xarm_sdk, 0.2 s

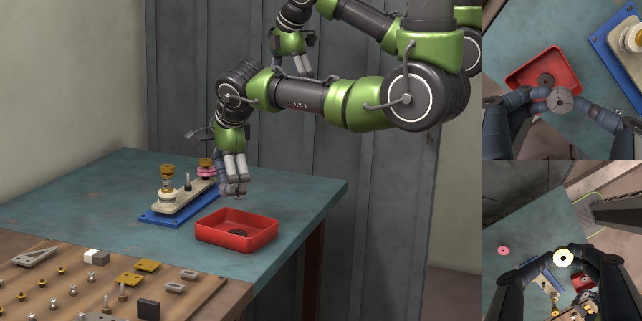R 408 -219 221, -16 7 -98, -91 38 17, 18, tips 0 -18 143, 12 17 145, -12 18 145. L 428 77 84, 0 -1 -100, 69 -73 0, 30, tips 0 24 129, 12 -23 130, -12 -24 130. Base. Camera -99 1277 560, 37 -88 -30, -92 -39 2
right.set_servo_cartesian([408.0, -218.7, 220.8, 170.0, 0.1, -113.0])
right.set_gripper_position(122)
right.move_thumb(0.0, -18.1, 143.4)
right.move_index(11.5, 16.7, 144.6)
right.move_middle(-11.5, 17.6, 145.1)
left.set_servo_cartesian([428.5, 76.5, 84.0, 179.8, 0.3, 43.2])
left.set_gripper_position(202)
left.move_thumb(0.0, 23.6, 128.6)
left.move_index(11.5, -23.2, 130.4)
left.move_middle(-11.5, -23.7, 130.3)
base.move(0.0, 0.0, 0.0)

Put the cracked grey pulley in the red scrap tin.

right.set_servo_cartesian([407.8, -218.8, 221.1, 170.0, 0.1, -113.0])
right.set_gripper_position(23)
right.move_thumb(0.0, 19.6, 120.9)
right.move_index(11.5, -15.7, 126.0)
right.move_middle(-11.5, -17.7, 124.6)
left.set_servo_cartesian([401.9, 96.5, 53.6, 180.1, -0.1, 46.2])
left.set_gripper_position(101)
left.move_thumb(0.0, 18.0, 126.0)
left.move_index(11.5, -18.4, 128.5)
left.move_middle(-11.5, -17.8, 128.4)
base.move(-0.1, -0.1, 0.0)
